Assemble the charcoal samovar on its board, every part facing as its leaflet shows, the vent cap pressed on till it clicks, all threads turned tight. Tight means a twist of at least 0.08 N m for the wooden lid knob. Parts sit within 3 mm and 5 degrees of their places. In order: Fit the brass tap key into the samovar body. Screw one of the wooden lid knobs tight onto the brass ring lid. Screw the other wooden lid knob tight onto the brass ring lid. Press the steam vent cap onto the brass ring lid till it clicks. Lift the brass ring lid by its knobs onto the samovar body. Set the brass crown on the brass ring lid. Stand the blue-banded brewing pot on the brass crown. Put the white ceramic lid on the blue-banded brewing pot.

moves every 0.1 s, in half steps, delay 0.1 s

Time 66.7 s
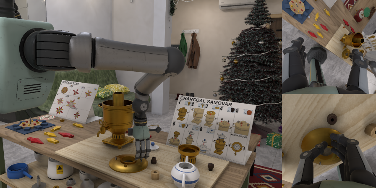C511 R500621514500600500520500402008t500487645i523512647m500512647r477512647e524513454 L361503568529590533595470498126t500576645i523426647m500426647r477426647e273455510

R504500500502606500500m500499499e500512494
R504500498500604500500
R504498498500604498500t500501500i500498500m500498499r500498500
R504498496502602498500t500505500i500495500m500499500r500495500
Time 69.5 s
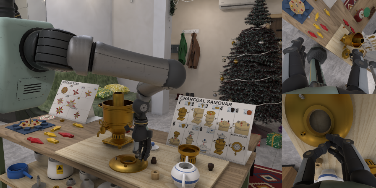C511 R501621511500600500560500580000t500496643i523501645m500510647r477502645e524522448 L361503568529590533595470498126t500576645i523426647m500426647r477426647e273455510

Rt500505498m500493497r500498499
Rt500499501i500502501m500496499r500501501
Rr500502501
hold
Rm500496498
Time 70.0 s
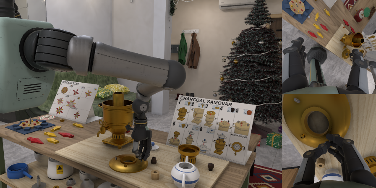C511 R501621511500600500565500576000t500496644i523502646m500510647r477502646e524522448 L361503568529590533595470498126t500576645i523426647m500426647r477426647e273455510

Rt500501500
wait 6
Rt500495501i500506501m500501499r500506501
Rt500485501i500516501m500509499r500516501
Rt500481501i500519500m500511499r500516500
Rt500481500i500517500m500514500r500517500
Ri500512500r500512500
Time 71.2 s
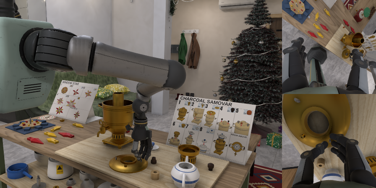C511 R501621511500600500565500576013t500485645i523514647m500516646r477514646e524522448 L361503568529590533595470498126t500576645i523426647m500426647r477426647e273455510

hold
Ri500503500
hold
hold
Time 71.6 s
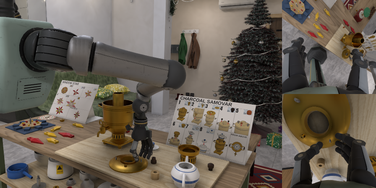C511 R501621511500600500565500576035t500473645i523525647m500526647r477526646e524522448 L361503568529590533595470498126t500576645i523426647m500426647r477426647e273455510

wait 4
R502498502
R503498506502498500500
R504498504502484500500
R502500500500466500500
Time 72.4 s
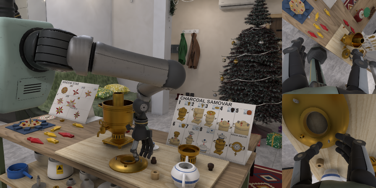C511 R502621512500600500564499577035t500473645i523525647m500526647r477526646e524522448 L361503568529590533595470498126t500576645i523426647m500426647r477426647e273455510

R500500498498436502500e501484510
R498498498498408502500
R498498498500396500500
R498498498500392500500
